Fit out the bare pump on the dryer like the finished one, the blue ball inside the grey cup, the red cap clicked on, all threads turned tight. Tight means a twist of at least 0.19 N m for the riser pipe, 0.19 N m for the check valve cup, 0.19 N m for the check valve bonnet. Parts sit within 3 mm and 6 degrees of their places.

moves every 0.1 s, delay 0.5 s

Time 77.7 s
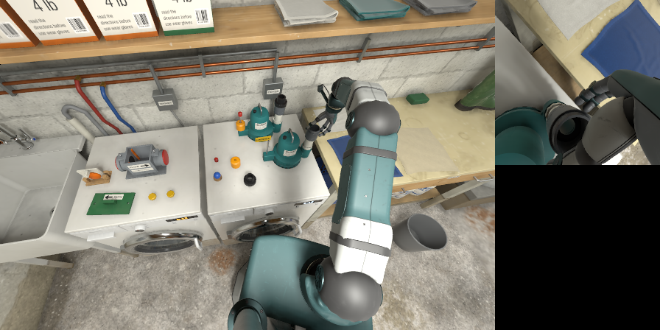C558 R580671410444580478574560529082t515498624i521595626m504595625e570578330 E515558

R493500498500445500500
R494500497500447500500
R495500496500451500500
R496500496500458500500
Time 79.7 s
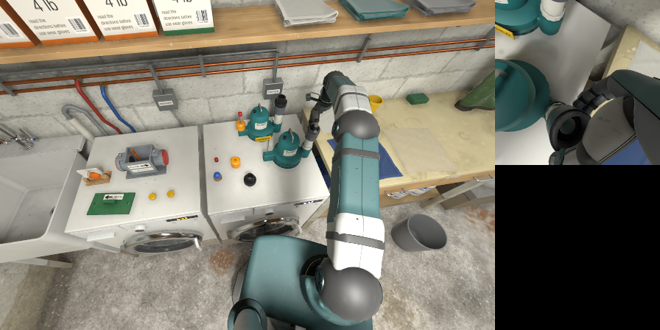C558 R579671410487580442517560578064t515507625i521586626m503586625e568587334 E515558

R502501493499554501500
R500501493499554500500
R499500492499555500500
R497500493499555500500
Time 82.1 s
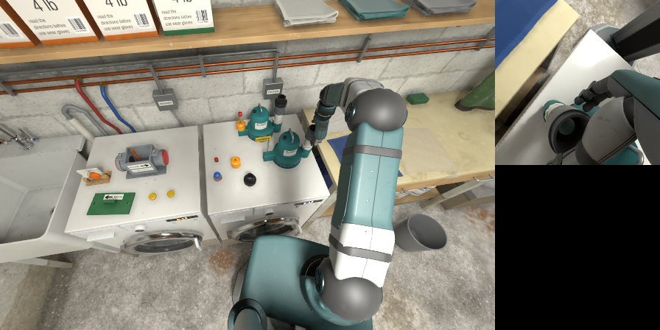C558 R580671407493580559510560420083t515498625i521595626m504595625e564566324 E515558

R502500507500445500500
R500500507500445500500
R499500507500446500500
R498500507501446500500
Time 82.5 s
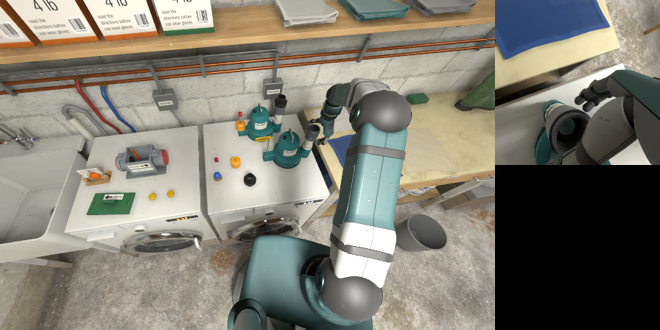C558 R580671408459580544555560442082t515498625i521595625m504595625e567567325 E515558

R496500506501445500500
R495500505500445500500
R494500504500445500500
R493500503500446500500
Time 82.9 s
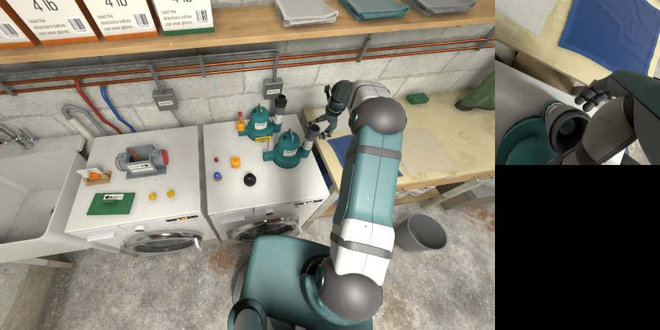C558 R580671409440580501580560498083t515498625i521595625m504595625e570574328 E515558

R493500501500445500500
R493500499500445500500
R493500498500446500500
R494500498500447500500
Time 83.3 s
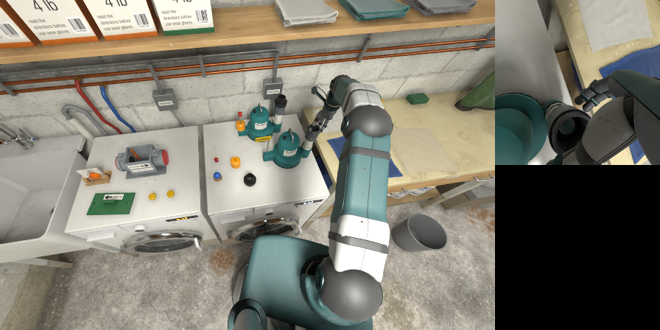C558 R580671410457580458557560556083t515498625i522595625m504595625e570583332 E515558

R495500497500451500500
R496500496500457500500
R497500496500467500500
R498499498500478500500t500505500i500492500m500494500
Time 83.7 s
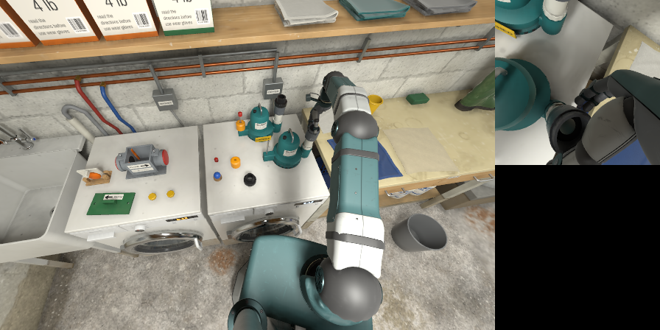C558 R578671410500580440500560580083t515498625i522595625m504595625e567588334 E515558

R500500500500496500500t500511500i500486500m500488500
R502500502500513500500t500511500m500488500
R503500502500527500500t500510500i500494500m500495500
R504500503500537500500t500499500i499499500m501500500
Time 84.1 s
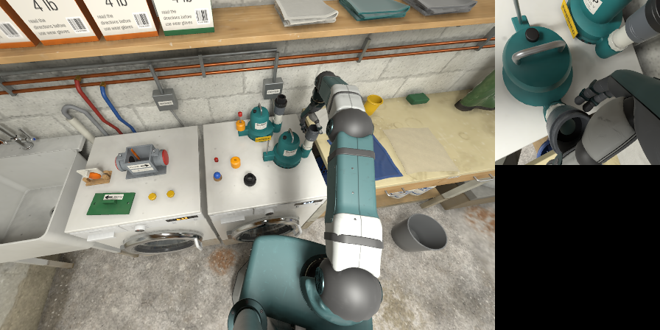C558 R578671409542580457444560557083t515498625i522595625m504595625e563585334 E515558

R506500503500546500500t501505500i499495500m500498500
R507500503500552500500t502512500i499491500m500495499
R507500501500554500500t502517499i499488499m500494499
R507500500500554500500
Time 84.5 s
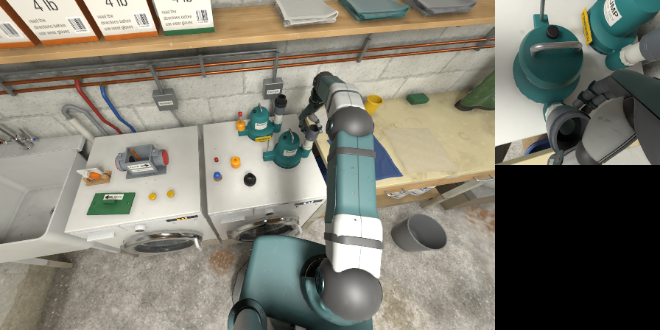C558 R578671410544580459442560555066t515505625i522585625m504586625e563585334 E515558

R508500498500555500500i499488499m501493499
R507500497499555500500
R506500496499554500500
R505500494500554500500
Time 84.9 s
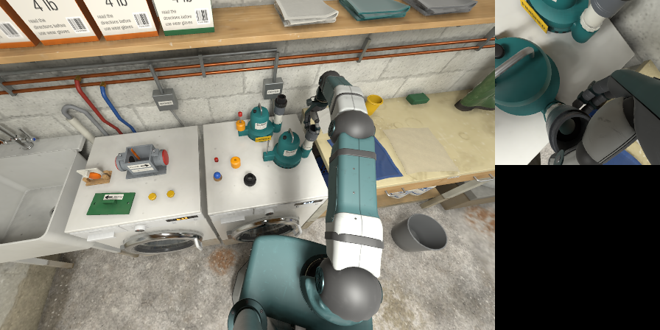C558 R578671410511580441486560579065t515505625i522585625m504586625e566589334 E515558

R504500493500555500500
R503500493499555500500
R501500493499555500500
R500500493499554500500
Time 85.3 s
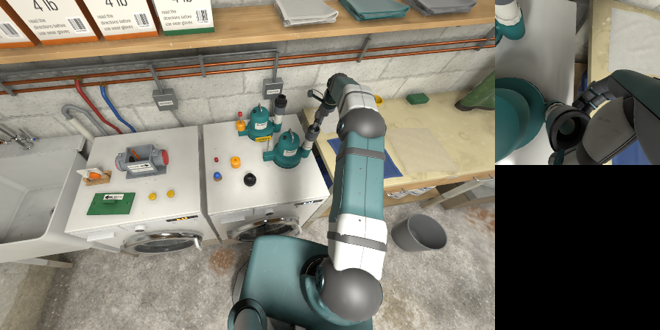C558 R580671410465580451546560565064t515506624i522584625m504586625e569584332 E515558

R498500493499554500500
R497500493499555500500
R496500494500555500500
R495500495500554500500
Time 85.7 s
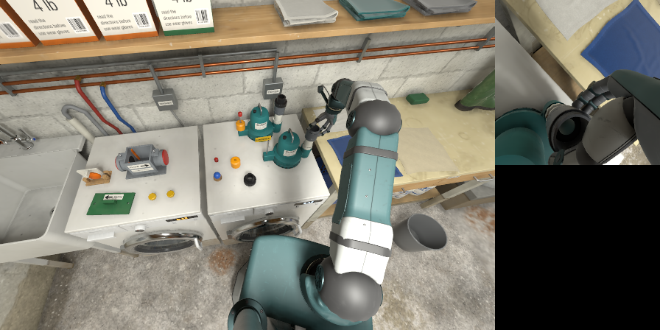C558 R581671409440580497580560505064t516506624i522584625m504586625e570573327 E515558

R495500496500549500500
R495500497500543500500t500512500i499491500m500495500
R496500499500533500500t500504500i500497500m500498500
R497500499500523500500t500499500i500501500m500501500
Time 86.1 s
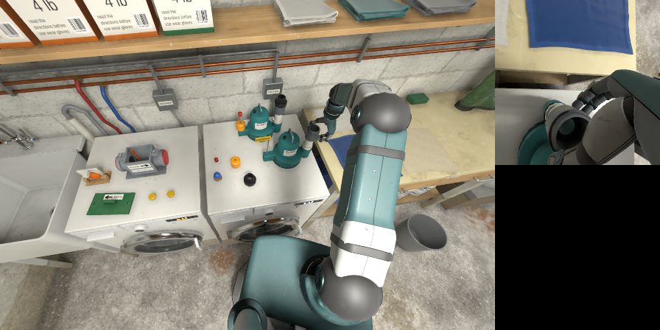C558 R580671408451580535564560453064t516506624i522584625m504586625e568568325 E515558

R498500500500512500500t500497500i500503500m500504500
Rt501495500i500505500m500506500
Rt500492500i499512500m500509500
Rt500495500
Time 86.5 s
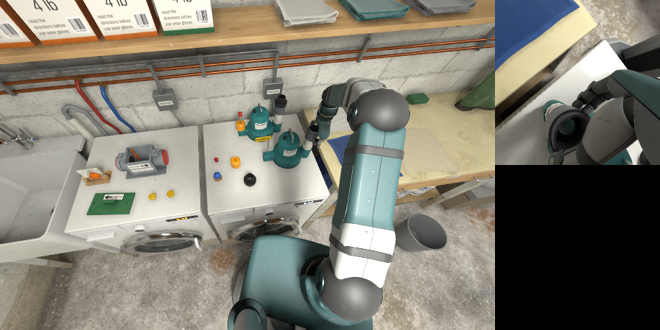C558 R580671407487580558518560422064t516506624i522584625m504586625e565566324 E515558

Rt500498500i499506500
Rt500501500i499500500
R501500500i500499500
R501500499i500499500
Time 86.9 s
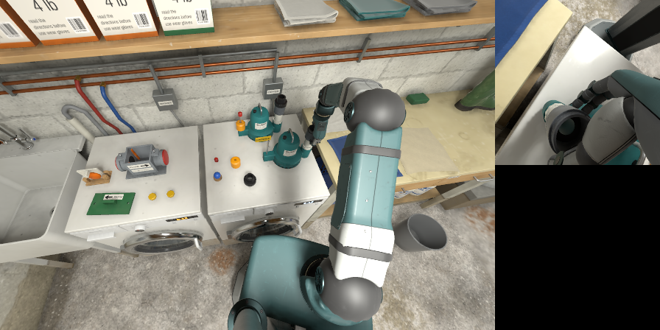C558 R579671407499580560501560420073t515501624i522588625m504590625e564566324 E515558

R501500499
hold
hold
R501500500500493500500
R502500501500483500500
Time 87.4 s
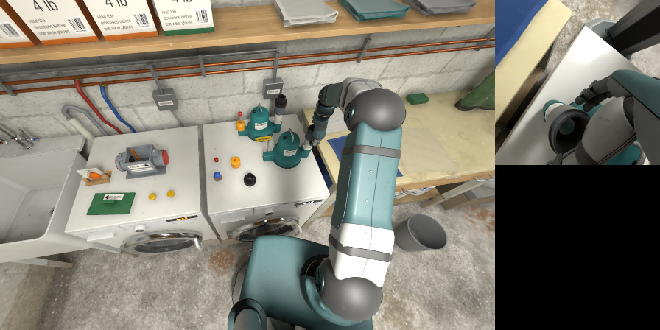C558 R580671407499580560501560420083t515498624i521596625m504595625e564566324 E515558

R504500501500472500500
R505500502500463500500
R506500503500455500500
R506500505500449500500
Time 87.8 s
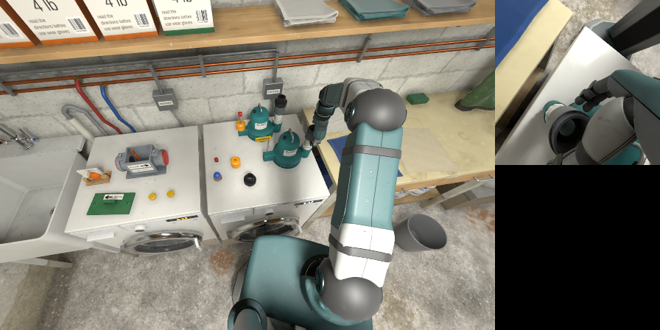C558 R580671407499580560502560420082t515498624i521596625m504595625e564566324 E515558

R504500505501446500500
R503499506501445500500
R502500507500445500500
R500500507500446500500
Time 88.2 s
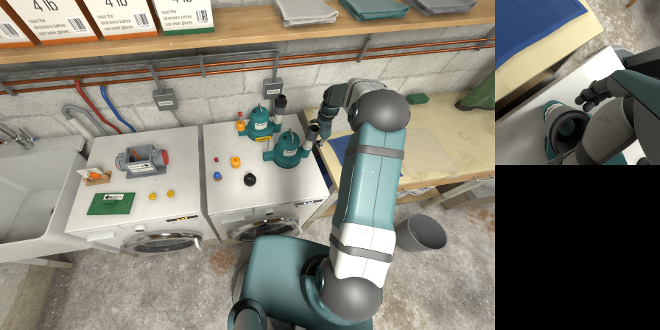C558 R580671408473580553536560429082t515498624i521596625m504595625e566566324 E515558

R499501507500445500500
R498500507500445500500
R496500506500446500500
R495500505501446500500
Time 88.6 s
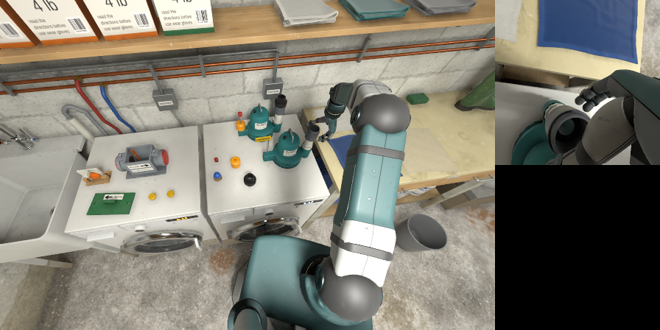C558 R581671409443580519576560475082t515498624i521596625m504595625e569570326 E515558

R494500504501445500500
R493499503500445500500
R493500501500445500500
R493500500500445500500
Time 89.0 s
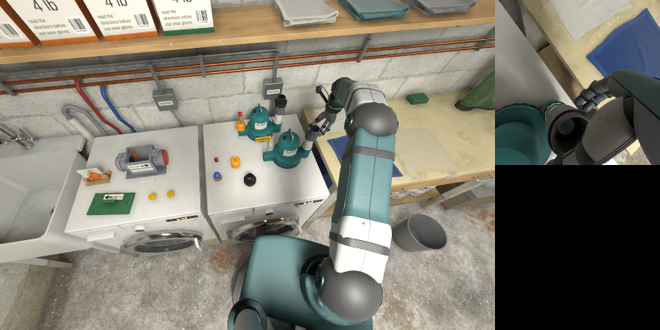C558 R580671410446580472571560536082t515498624i521596625m504595625e570578330 E515558

R493500499500446500500
R494500497500447500500
R495500496500451500500
R496500496500457500500
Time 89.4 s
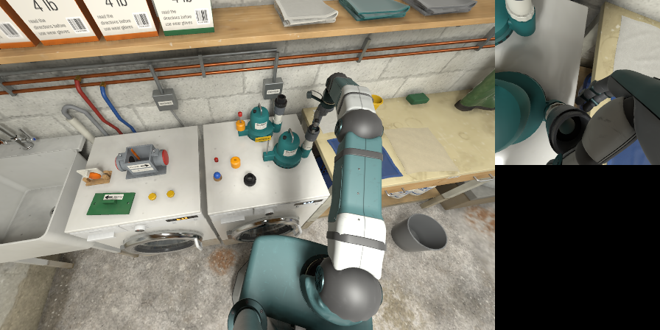C558 R579671410482580442524560576082t515498624i521596625m504595625e569586333 E515558

R497500497500467500500
R498499498499478500500t500506500i500494500m500494500
R500500500499496500500t500512500i500488500m500488500
R501500501500512500500t500512500i500488500m500488500
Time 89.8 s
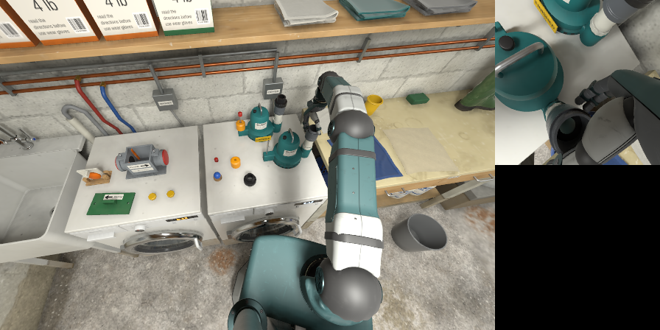C558 R578671410528580447463560571082t515498624i521596625m504595625e565588334 E515558

R503500502500527500500t500503500i500499500m500499500
R504500503500537500500t501507500i500497500m501500500
R506500503500546500500t502513500i500493500m500498500
R507500503500552500500t502515500i500491500m500496500
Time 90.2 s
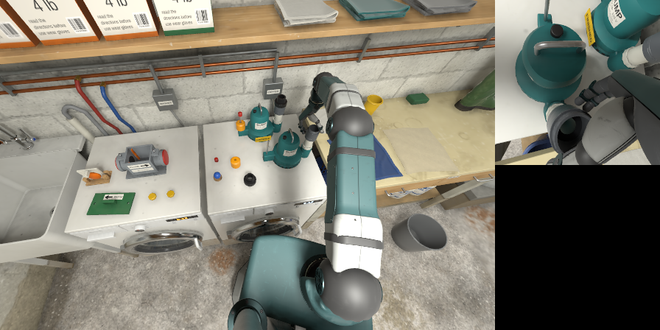C558 R578671409547580462438560550076t515501624i521592625m504592625e563585334 E515558

R507501502500554500500t501517499i499488499m500493499
R508501500500555500500i499488500
R508501499500555500500i499489500
R507501498500555500500i499490500
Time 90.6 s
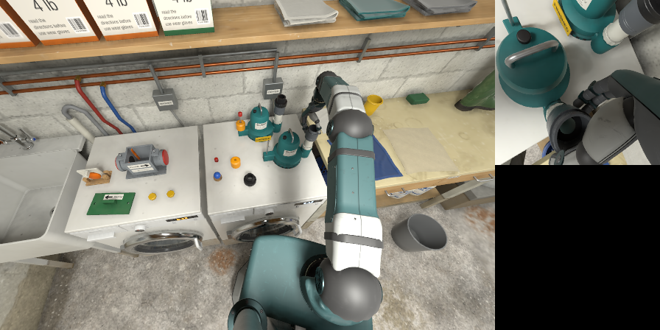C558 R578671410527580446464560571066t515506624i521587625m504588625e564588334 E515558

R507500496500555500500
R506500495499554500500
R505501494499554500500
R504501493500555500500
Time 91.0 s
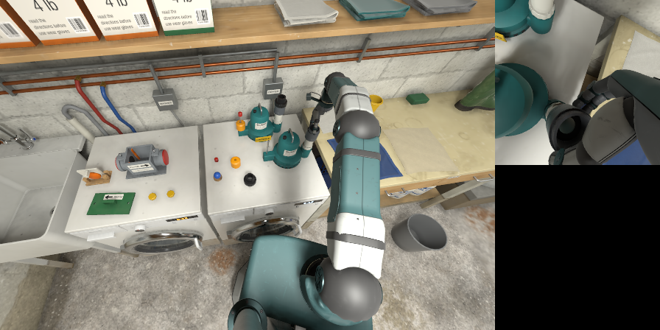C558 R579671410481580443525560576064t516507625i522586625m504586625e568588334 E515558

R502500493500555500500
R501500493499555500500
R500501493499554501500
R498500493499554500500
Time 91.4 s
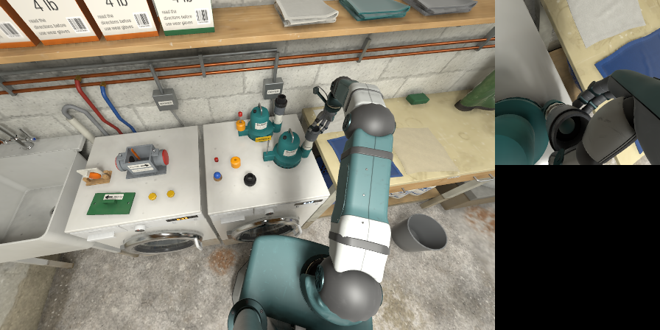C558 R580671410446580473572560536064t516507624i522585626m504586625e570580330 E515558

R497500493500555500500
R496500494500554500500
R495500496500549500500
R495500497499543500500t502514500i499494500m500497500
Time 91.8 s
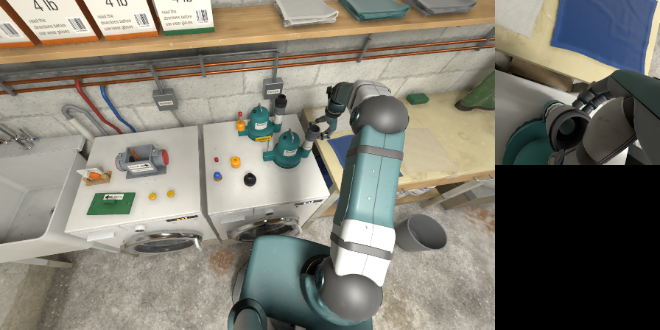C558 R581672409443580520575560474064t515506624i522585626m504585625e570571326 E515558

R496500498500533500500t501505500i500498500m500499500
R498500499500523500500t500499500i500501500m500501500
R499500499500512500500t500497500i500503500m500503500
Rt501495500i500505500m500506500
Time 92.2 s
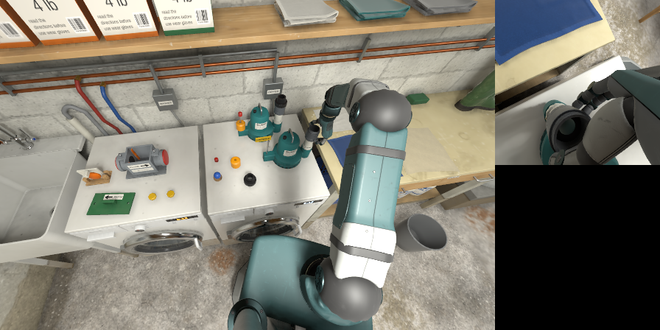C558 R580672408474580554535560428064t514506624i521585626m504585625e567566324 E515558

Rt501492500i500510500m500509500
Ri500508500
Rt501498500
hold
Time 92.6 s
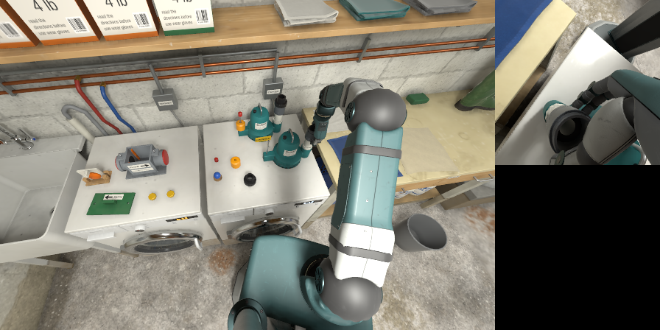C558 R580672407499580560502560420066t514504624i521586626m504586625e564566324 E515558

R501500500500496500500
R501500500500489500500
R503500501500478500500m500500501
R504500502500468500500
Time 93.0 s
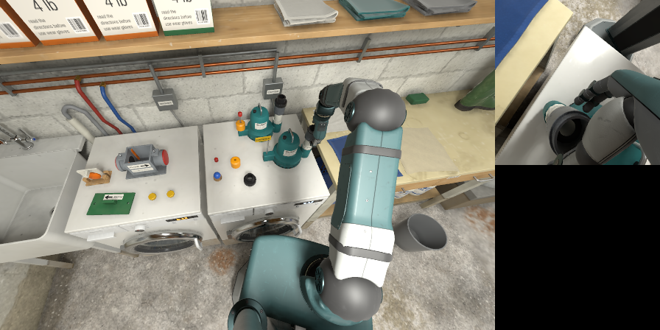C558 R580672407499580560501560420083t514496624i522595626m504595625e564566324 E515558

R506500502500458500500
R506500504500451500500
R505500505500447500500
R504500506500446500500
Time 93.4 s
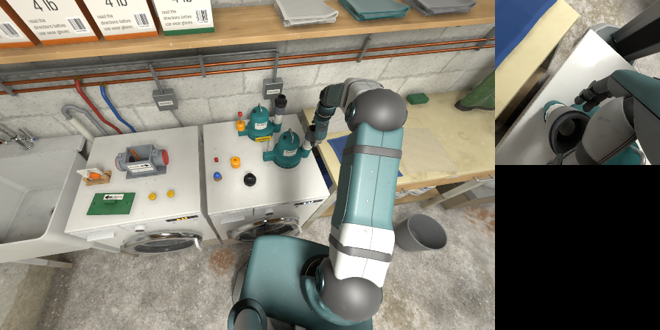C558 R580672407493580559510560421082t515498624i521596626m504595625e564566324 E515558

R502500506501445500500
R501500507501445500500
R500500507500446500500
R498500507500445500500
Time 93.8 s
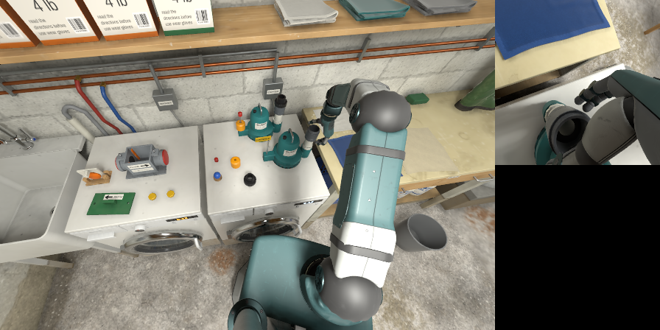C558 R581672408459580543555560441082t515498624i521596626m504595626e567567325 E515558

R497500507500445500500
R496500506500445500500
R494500504500445500500
R493500503501445500500
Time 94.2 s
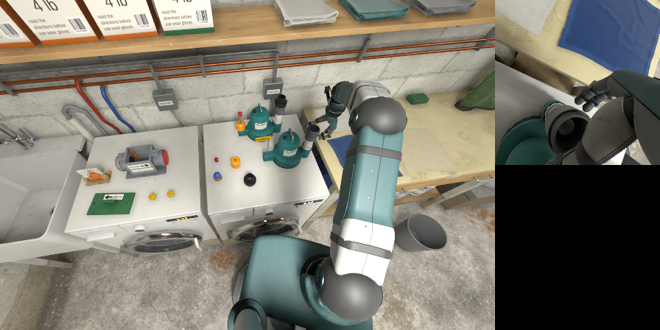C558 R581672409440580495580560506082t515498624i521596626m504595626e570575328 E515558

R493500502501445500500
R493500501500446500500
R493500499500446500500
R493500498500445500500
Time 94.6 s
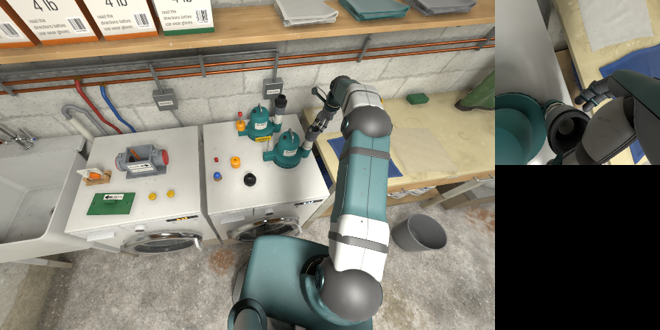C558 R580672410457580458557561555082t515498624i521596626m504595626e570582331 E515558

R494499497500449500500
R495500496500454500500
R497500496500462500500
R499500497499472500500
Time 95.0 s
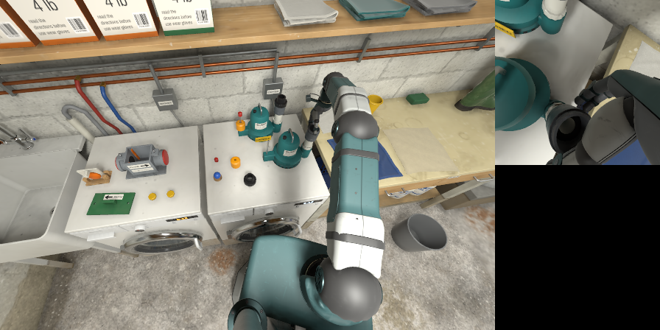C558 R579672410500580440500560580082t515498624i521596626m504595626e567588334 E515558

Rt500512500i500489500m500489500
R500500501500505500500
R502500502500521500500t500511500i500490500m500489500
R504500503500533500500t500501500i499501500m500501499
